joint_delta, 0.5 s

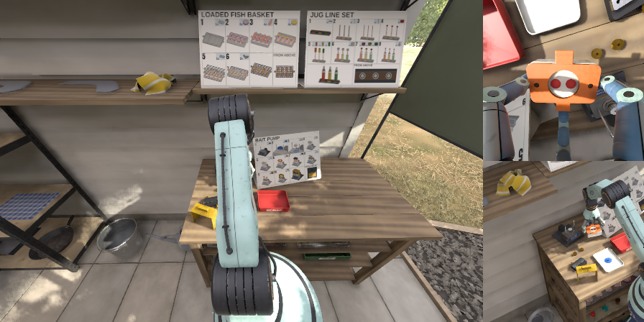R joints 91 41 89 12 51 -55, -32 -563 117, 1 0 -100, 72 -70 1, 78, tips 0 -58 146, 46 29 147, -26 15 144. Torso joints 256. Base. Head -90 38. Camera -26 124 718, 0 -79 -61, -100 0 0

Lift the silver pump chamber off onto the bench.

R488593490518435486485t499516499i487479497m500500499 B500500500
